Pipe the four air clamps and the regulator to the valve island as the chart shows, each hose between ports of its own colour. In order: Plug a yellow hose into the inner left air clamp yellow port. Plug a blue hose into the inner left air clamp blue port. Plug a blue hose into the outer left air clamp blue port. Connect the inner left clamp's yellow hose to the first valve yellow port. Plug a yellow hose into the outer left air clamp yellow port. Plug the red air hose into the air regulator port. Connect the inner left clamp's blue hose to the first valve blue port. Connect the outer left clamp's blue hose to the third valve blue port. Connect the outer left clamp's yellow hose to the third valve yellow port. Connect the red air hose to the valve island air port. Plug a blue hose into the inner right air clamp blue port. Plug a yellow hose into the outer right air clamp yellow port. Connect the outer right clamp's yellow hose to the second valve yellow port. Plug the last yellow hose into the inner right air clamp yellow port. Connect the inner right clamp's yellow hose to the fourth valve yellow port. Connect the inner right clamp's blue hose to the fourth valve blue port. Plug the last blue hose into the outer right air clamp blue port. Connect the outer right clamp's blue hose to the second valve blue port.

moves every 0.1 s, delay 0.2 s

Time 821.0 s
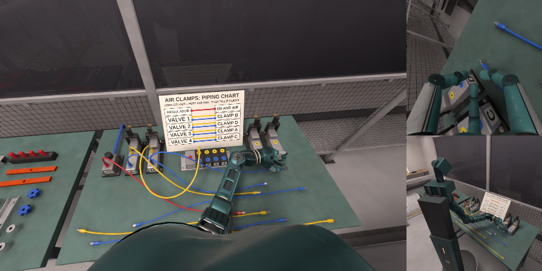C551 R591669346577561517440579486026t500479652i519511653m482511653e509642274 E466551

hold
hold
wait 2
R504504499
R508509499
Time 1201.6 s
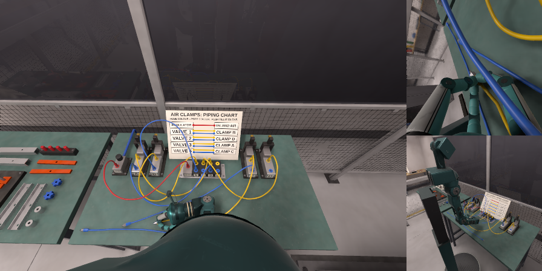C551 R450708289422560483558580513000t500500648i510506650m490506650e504650247 E513551

R500492496i466482469m533482470
R500496498i466482469m533482470
Ri466482469m533482470
Ri466482469m533482470
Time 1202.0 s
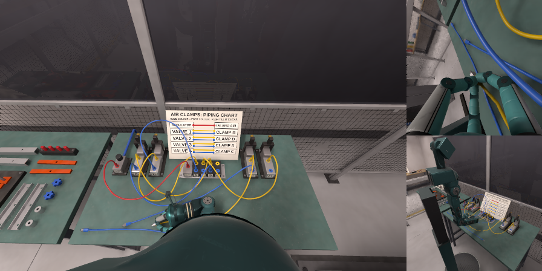C551 R450704287422559483558580513000t500500648i510506650m490506650e504650243 E513551

Ri466482469m533482470
Ri466482469m533482470
Ri466482469m533482470
Ri466482469m533482470
Ri466482469m533482470
Ri466482469m533482470
Ri466482469m533482470
Ri466482469m533482470
Ri466482469m533482470
R500498500i466482469m533482470
R500493500i466482469m533482470
R500486500i466482469m533482470
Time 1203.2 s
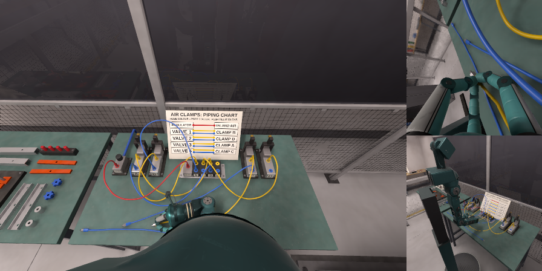C551 R450704287421559483558580513000t500500648i510506650m490506650e504650242 E513551

R500478499i466482469m533482470
R500470500i466482469m533482470
R500463500i466482469m533482470
R502461503502500499500i466482469m533482470
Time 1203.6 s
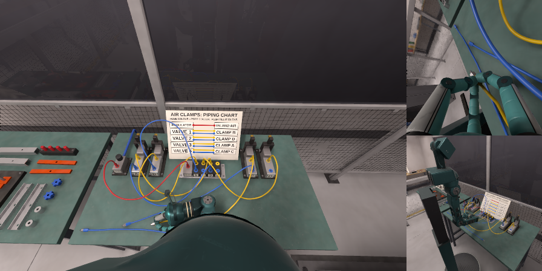C551 R450695287422560483558580513000t500500648i510506650m490506650e503650238 E513551

R505464507507500496500
R509467514513501493500
R514472521518502490500
R518476528523503487500
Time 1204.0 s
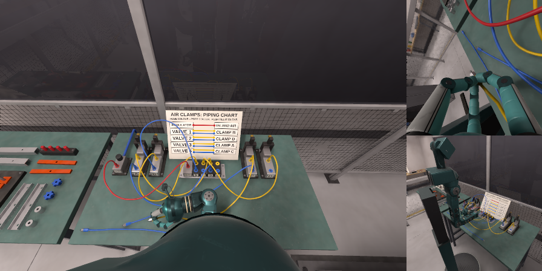C551 R452681289424564488562576519000t500500648i510506650m490506650e503650234 E513551

R521481533527504484500
R524484535529503482500
R527487537529503481500
R529490538528502480500
